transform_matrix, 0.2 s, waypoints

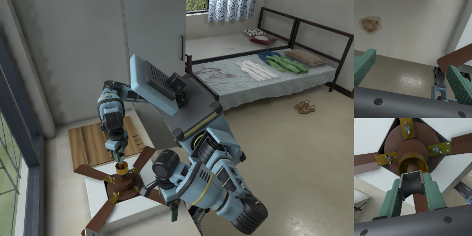R 432 49 271, 0 -2 -100, -68 -73 1, 32. L 334 400 305, -1 0 -100, 0 -100 0, 110. Base. Camera 530 932 1089, -33 -75 -58, -92 40 0
right matrix: 0.731 -0.683 0.002 0.432 -0.683 -0.731 -0.016 0.049 0.012 0.010 -1.000 0.271; gripper: 0.032
left matrix: 1.000 -0.001 -0.006 0.334 -0.001 -1.000 -0.003 0.400 -0.005 0.003 -1.000 0.305; gripper: 0.110
base: 0.000 0.000 0.000

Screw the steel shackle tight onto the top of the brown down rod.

right matrix: 0.300 -0.954 0.002 0.432 -0.954 -0.300 -0.019 0.049 0.019 0.004 -1.000 0.270; gripper: 0.024
left matrix: 1.000 0.000 0.000 0.334 0.000 -1.000 0.000 0.399 0.000 0.000 -1.000 0.305
